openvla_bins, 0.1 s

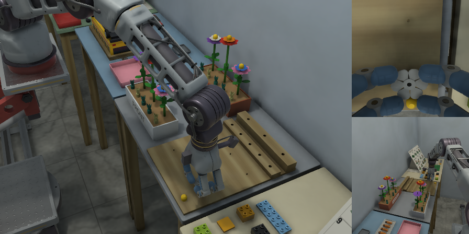R 63 171 877, 0 76 64, 42 59 -69, 19, tips 18 -19 130, 18 16 130, -18 14 130, -18 -15 130. Base. Camera 734, 0 -77 -64

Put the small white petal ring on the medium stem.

127 124 129 128 129 129 9 128 128 128 128 128 128 128 128 128 128 128 128 128 128 128
